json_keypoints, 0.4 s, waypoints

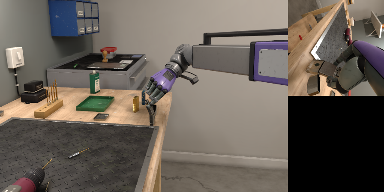R 62 -699 68, 45 -39 -81, 75 66 10, 13, tips 15 22 122, 15 67 123, 7 33 70, -8 29 64, -17 31 56. Camera 616 25 368, -56 -78 -28, -81 59 0
{"arm": {"points": [7.9, -653.1, 165.0, 49.4, -710.0, 66.5, 73.9, -688.6, 69.9], "thumb": [15.0, 22.0, 121.6], "index": [15.0, 67.0, 122.8], "middle": [6.7, 32.5, 69.8], "ring": [-7.6, 28.6, 63.7], "little": [-17.0, 31.2, 56.4]}}

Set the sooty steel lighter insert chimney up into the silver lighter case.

{"arm": {"points": [-0.5, -635.4, 153.3, 52.3, -701.1, 67.3, 67.0, -687.5, 68.3], "thumb": [17.5, 45.1, 114.6], "index": [19.4, 42.6, 115.8], "ring": [-7.7, 28.7, 62.3], "little": [-16.4, 31.1, 57.6]}}
